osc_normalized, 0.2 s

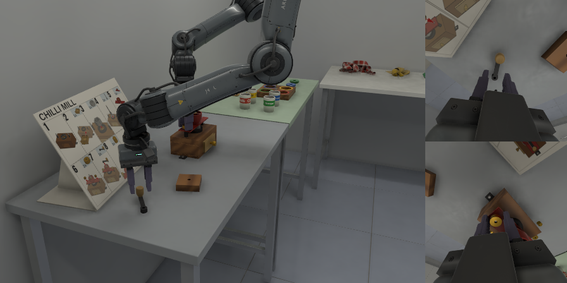R 416 79 114, 1 0 -100, 86 -51 0, 33. L 364 436 62, 0 0 -100, -74 -68 0, 34. Base. Camera -202 1199 581, 38 -84 -38, -91 -42 0

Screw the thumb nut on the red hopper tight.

[0.000, 0.000, 0.000, 0.001, -0.003, 0.690, 0.29, 0.000, 0.000, 0.000, 0.000, 0.000, 0.000, 0.29, 0.000, 0.000, 0.000]
